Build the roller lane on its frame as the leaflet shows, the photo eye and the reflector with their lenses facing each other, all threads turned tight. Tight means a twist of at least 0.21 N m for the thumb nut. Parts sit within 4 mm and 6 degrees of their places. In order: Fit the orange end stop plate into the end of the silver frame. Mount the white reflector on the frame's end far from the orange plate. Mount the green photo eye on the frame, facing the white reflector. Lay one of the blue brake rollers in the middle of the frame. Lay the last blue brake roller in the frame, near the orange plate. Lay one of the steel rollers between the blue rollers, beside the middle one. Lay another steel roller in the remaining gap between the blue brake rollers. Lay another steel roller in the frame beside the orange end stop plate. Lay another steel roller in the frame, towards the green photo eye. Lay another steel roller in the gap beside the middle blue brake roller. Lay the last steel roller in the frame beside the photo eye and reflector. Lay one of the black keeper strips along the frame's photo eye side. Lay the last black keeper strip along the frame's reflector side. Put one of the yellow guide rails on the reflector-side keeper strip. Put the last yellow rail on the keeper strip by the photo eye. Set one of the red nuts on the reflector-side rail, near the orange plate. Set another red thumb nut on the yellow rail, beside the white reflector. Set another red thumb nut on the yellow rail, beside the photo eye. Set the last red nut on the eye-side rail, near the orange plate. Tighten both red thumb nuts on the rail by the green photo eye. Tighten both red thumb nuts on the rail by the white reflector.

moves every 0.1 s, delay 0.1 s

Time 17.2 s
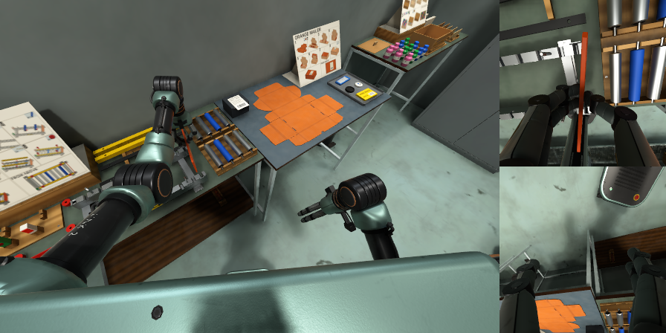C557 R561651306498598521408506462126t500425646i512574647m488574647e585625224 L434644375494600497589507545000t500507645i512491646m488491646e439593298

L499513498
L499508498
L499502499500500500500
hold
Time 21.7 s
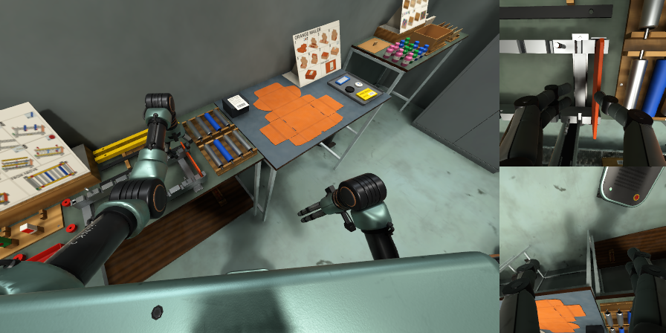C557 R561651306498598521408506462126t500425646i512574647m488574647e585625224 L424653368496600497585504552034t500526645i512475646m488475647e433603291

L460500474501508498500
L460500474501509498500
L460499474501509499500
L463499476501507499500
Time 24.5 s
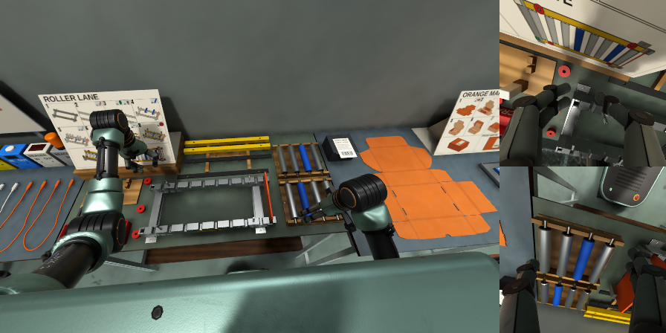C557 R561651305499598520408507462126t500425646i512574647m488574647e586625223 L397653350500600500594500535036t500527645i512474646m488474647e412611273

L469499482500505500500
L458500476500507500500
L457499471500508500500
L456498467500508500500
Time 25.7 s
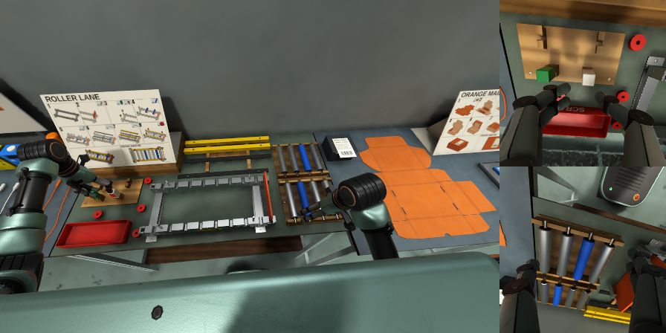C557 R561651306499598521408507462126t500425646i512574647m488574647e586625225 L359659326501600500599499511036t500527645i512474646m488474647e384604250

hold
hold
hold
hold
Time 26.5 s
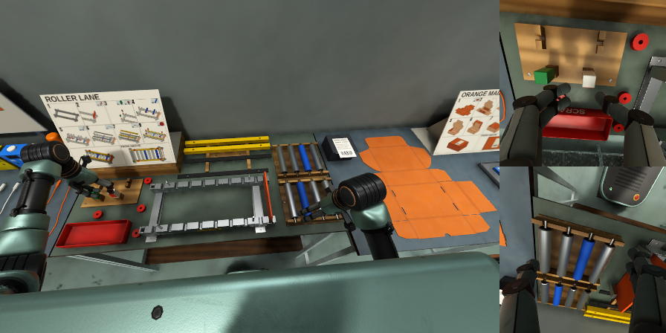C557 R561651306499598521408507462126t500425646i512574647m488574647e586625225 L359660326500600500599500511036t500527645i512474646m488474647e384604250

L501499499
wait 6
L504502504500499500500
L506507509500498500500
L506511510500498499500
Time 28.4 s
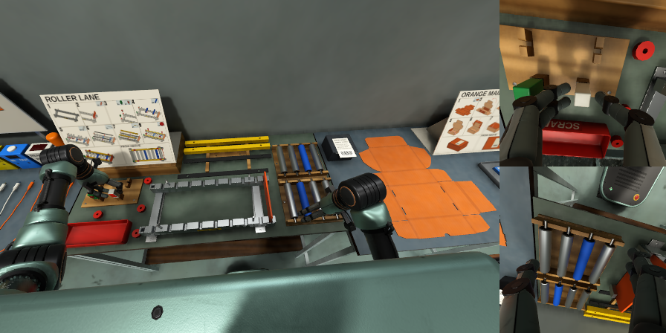C557 R561651306499598521408507462126t500425646i512574647m488574647e586625225 L361669330500600500599500513036t500527645i512474646m488474647e389608255

hold
Lt500495500i500505500m500505500
Lt500495500i500505500m500505500
Li500505500m500505500
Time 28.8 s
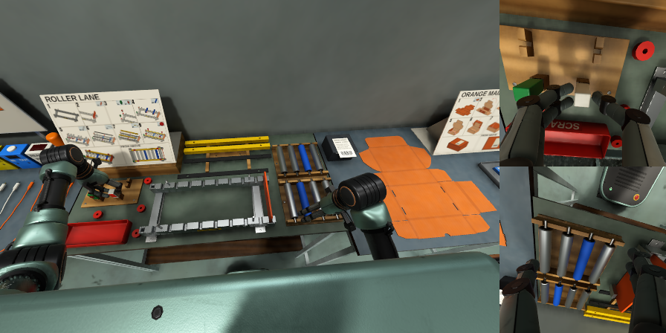C557 R561651306499598521408507462126t500425646i512574647m488574647e586625225 L361669330500600500599500513026t500522645i512479646m488479647e389608255

Lt500495500i500505500m500505500
Lt500501500i500502500m500500499
Lt500488495i500509496m500510496
Lt500475488i500519492m500519492
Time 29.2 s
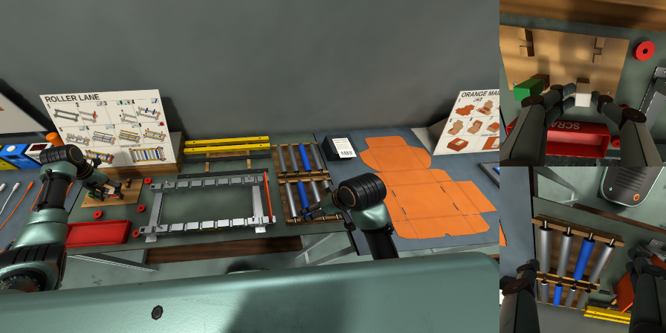C557 R561651306499598521408507462126t500425646i512574647m488574647e586625225 L361669330500600500599500513020t500519646i512483647m488482647e389608255

L501496499t500466480i500526487m500527488
L501482499i500525488m500526488
L504467500t500468481
L517462503t500469482i500526488
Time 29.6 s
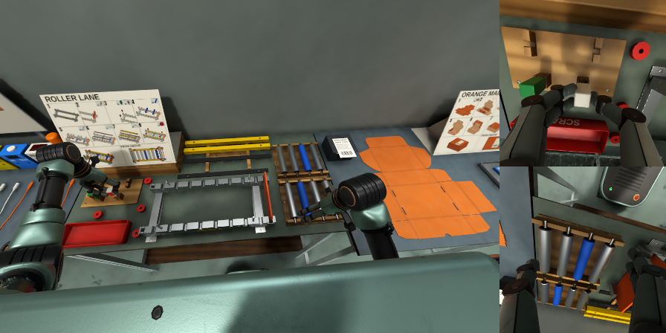C557 R561651306499598521408507462126t500425646i512574647m488574647e586625225 L361664330500600500599500513015t500516644i512484646m488483646e388607254

L531465505500501501500m500527488
L544477507499502501500
L549488509499502501500
L548496509
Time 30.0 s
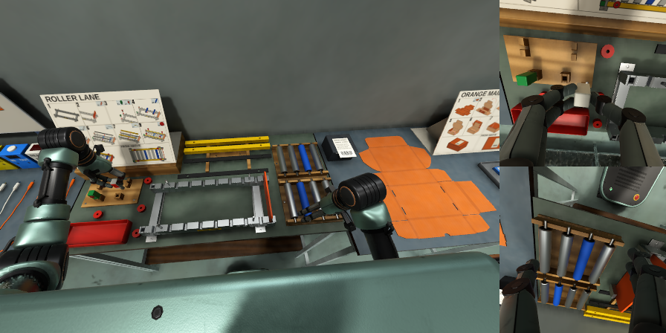C557 R561651306499598521408507462126t500425646i512574647m488574647e586625225 L375652333499600500599501511015t500516644i512484646m488483646e390608255

L544498508500501500500
L537499506500501500500
L532499505500501500500
L524501504500501500500
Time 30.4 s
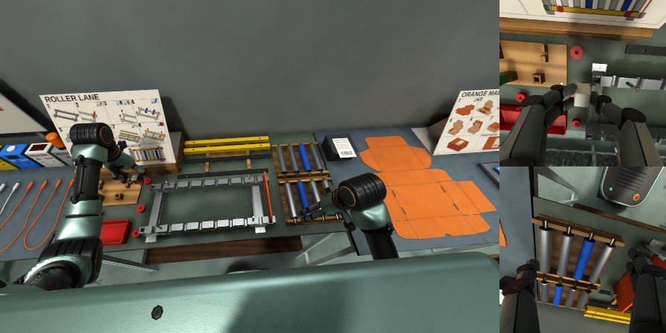C557 R561651306499598521408507462126t500425646i512574647m488574647e586625225 L392652336498600500599502510015t500516644i512484646m488483646e402615260

L518504503
L511506501
L505507499
L501504499
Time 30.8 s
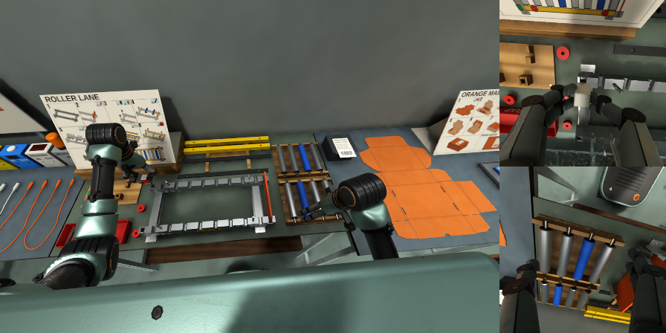C557 R561651306498598521408507462126t500425646i512574647m488574647e585625225 L399654337498600500600502509015t500516644i512484646m488483646e408618261

hold
hold
hold
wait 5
L499501498500498501500
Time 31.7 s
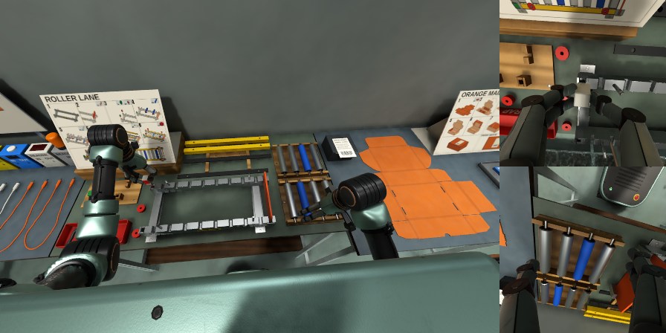C557 R561651306498598521408507462126t500425646i512574647m488574647e586625225 L399655337498600500600502509015t500516644i512484646m488483646e409618261

L499502498500495501500
L500504498
L500507499
L500509499
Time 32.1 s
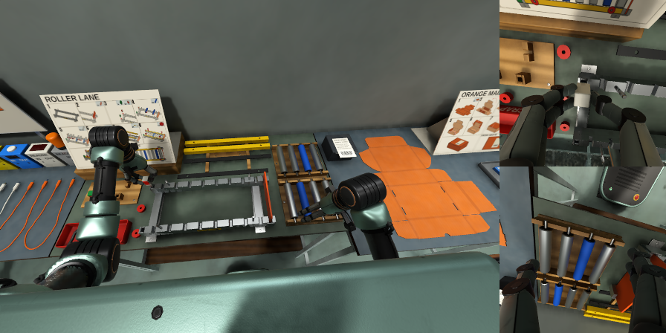C557 R561651306498598521408507462126t500425646i512574647m488574647e586625225 L399656337497600500599503514015t500516644i512484646m488483646e409618261

L500510499
L501511499
L501511499
L500507498
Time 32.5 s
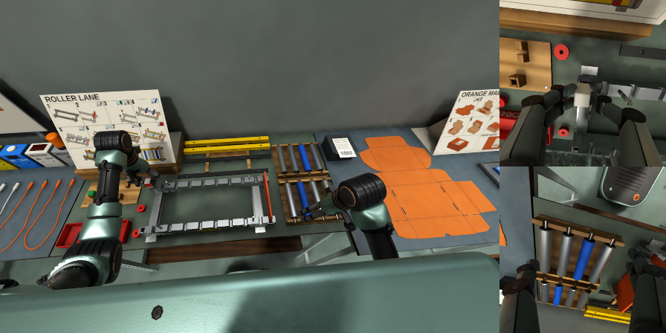C557 R561651306498598521408507462126t500425646i512574647m488574647e586625225 L399661337497600500599503513015t500516644i512484646m488483646e410619260

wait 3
L500499499t500484493i500514495m500514495
L500498499t500499500i500501500m500501500
Lt500501500i500499500m500499500
L500499499t500502500i500497500m500497500
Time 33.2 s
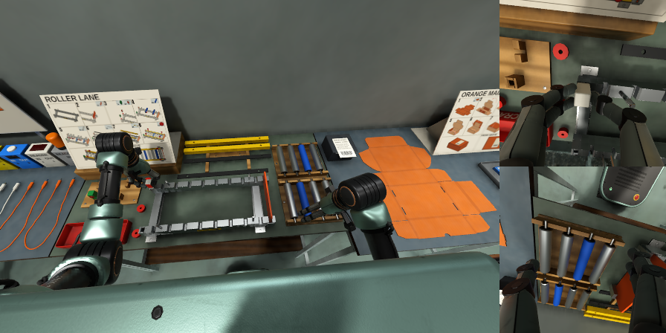C557 R561651306498598521408507462126t500425646i512574647m488574647e586625225 L399662337497600500599503513018t500517645i512483646m488482647e410619260

Lt500503500i500496500m500497500
L500496499t500507500i500492500m500493500
L498483499t500508500
L493472498500501500500
L476477495t500503500
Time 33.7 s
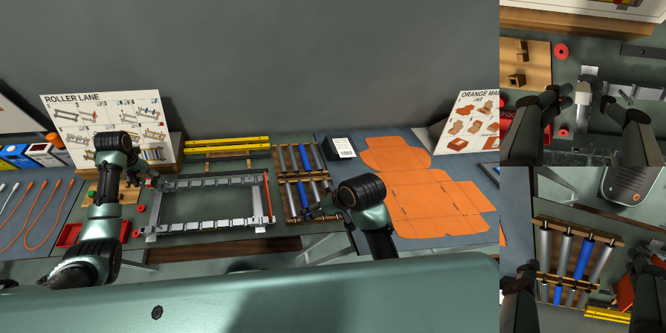C557 R561651306498598521408507462126t500425646i512574647m488574647e586625225 L398659337497600500599503513031t500524645i512476646m488476647e410619260

L459488492500501500500
L450496491500501499500t500500501
L448499491
L449499491501501499500
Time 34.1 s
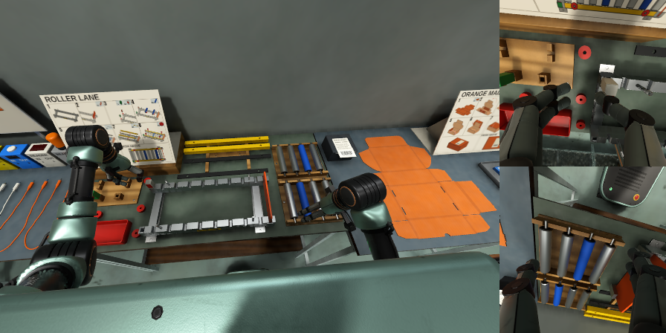C557 R561651306498598521408506462126t500425646i512574647m488574647e586625225 L383653335498600500599503512036t500527645i512474646m488474647e397613258

L450498491
L450498491500501500500
L450498491500501500500
L451499491500501500500
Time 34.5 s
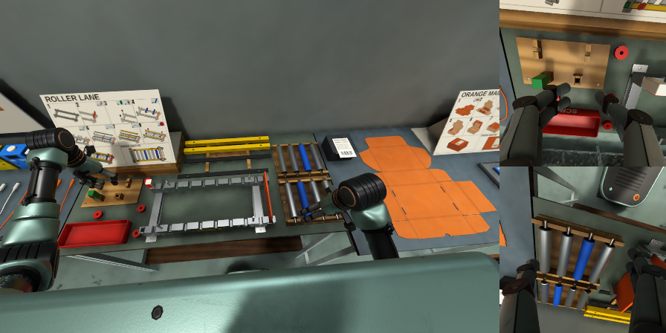C557 R561651306498598521408507462126t500425646i512574647m488574647e586625225 L361653331499600500599501511036t500527646i512474646m488474647e386604256

L453501491500501500500
L466509493
L482517496501501500500
L494517498
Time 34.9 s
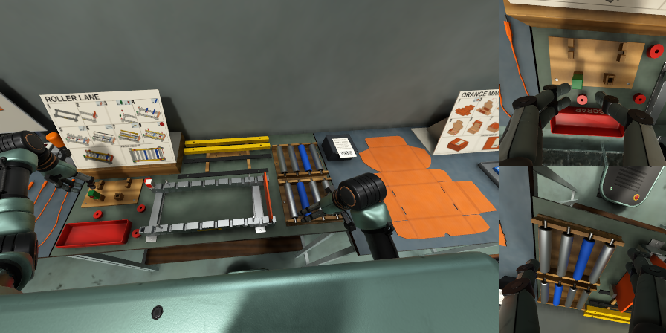C557 R561651306499598521408507462126t500425646i512574647m488574647e586625225 L343655328500600500600500509036t500527646i512474646m488474647e382597259

L500510499
L502503499500500501500
hold
L501499499
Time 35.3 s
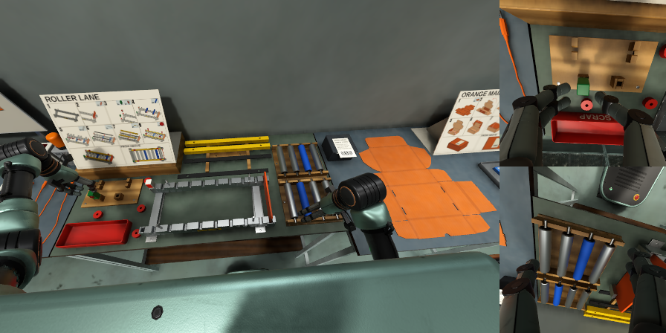C557 R561651306499598521408507462126t500425646i512574647m488574647e586625225 L341661328500600500600500509036t500527646i512474646m488474647e382598260

hold
hold
hold
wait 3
L501507499500502500500
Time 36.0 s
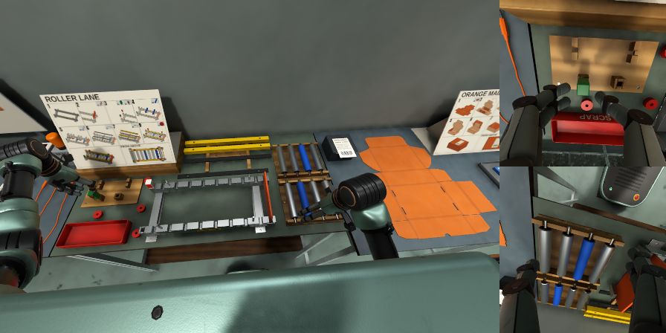C557 R561651306499598521408507462126t500425646i512574647m488574647e586625225 L341661328500600500600500509036t500527646i512474646m488474647e382598260

L501515499500503500500
L502517499
L501515499
L501509499
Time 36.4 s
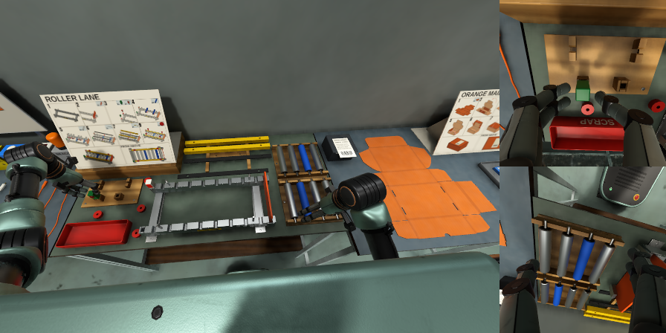C557 R561651306499598521408507462126t500425646i512574647m488574647e586625225 L341666328500600500600500506036t500527646i512474646m488474647e384599261

hold
hold
Lt500495500i500504500m500504500
Lt500494500i500505500m500505500
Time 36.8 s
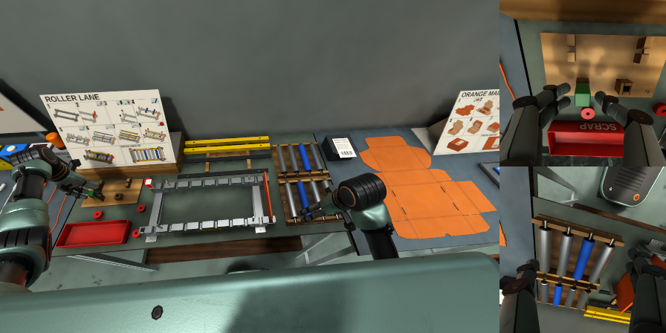C557 R561651306499598521408507462126t500425646i512574647m488574647e586625225 L341669328500600500600500506036t500527646i512474646m488474647e385599262

Lm500505500
Lt500494500i500505500m500505500
Lt500494500i500505500m500505500
Lt500494500i500505500m500505500
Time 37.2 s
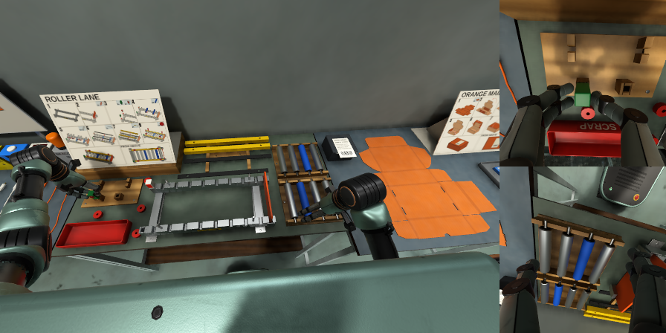C557 R561651306499598521408507462126t500425646i512574647m488574647e586625225 L341669328500600500600500506023t500520646i512480646m488480647e385599262

Lt500497500i500505500m500505500
Lt500493497i500505498m500505498
Lt500480490i500515494m500515494
Lt500468482i500523489m500524489
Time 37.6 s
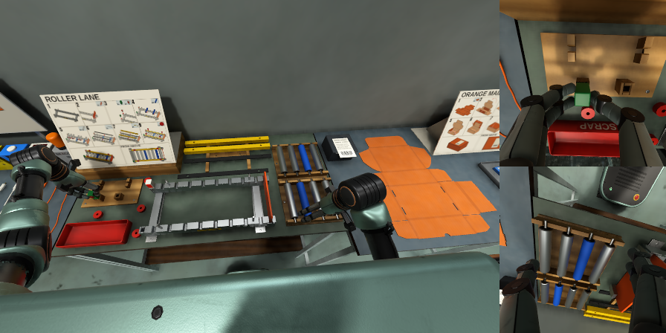C557 R561651306499598521408507462126t500425646i512574647m488574647e586625225 L341669328500600500600500506018t500517646i512482647m488482647e385599262

L501496499500501500500t500466479i500526487m500526487
L501484499500505500500t500467480i500526488m500527487
L502471498500511500500
L506467496500521500500t500468481
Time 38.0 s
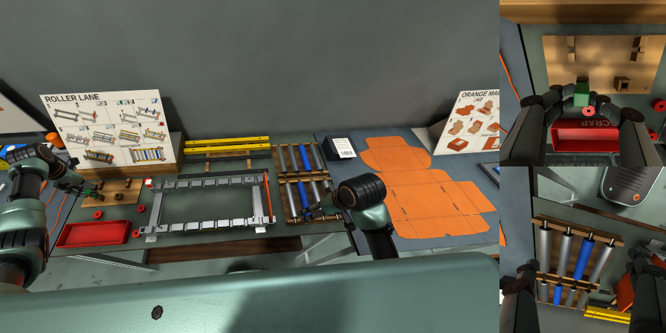C557 R561651306499598521408507462126t500425646i512574647m488574647e586625225 L341664328500600500600500501015t500515645i512483646m488483646e384599261

L511471493500530500500
L518478489500535499500
L523484487500536499500
L525490485500536499500
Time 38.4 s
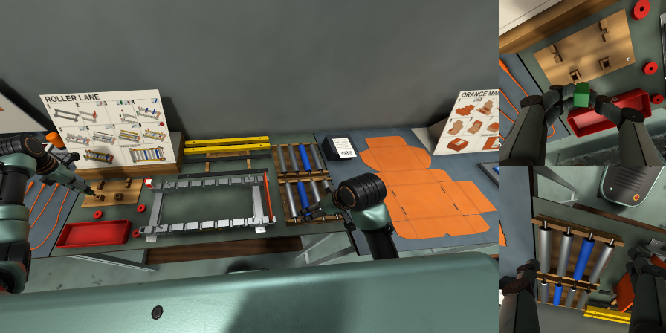C557 R561651306499598521408507462126t500425646i512574647m488574647e586625225 L346654325500600500590500457015t500515645i512483646m488483646e380598254

L526494484500535499500
L527497484500536499500
L527498485501536499500
L527498484501536499500
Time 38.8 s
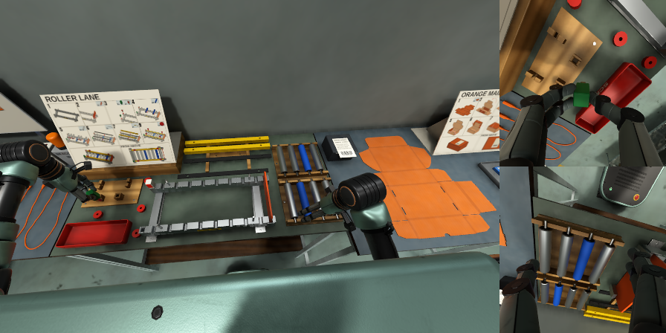C557 R561651306499598521408507462126t500425646i512574647m488574647e586625225 L357652319500600500556500417015t500515645i512483646m488483646e377598243

L527498484500535499500
L527499485500535500500
L526499485500535500500
L527499484500536499500
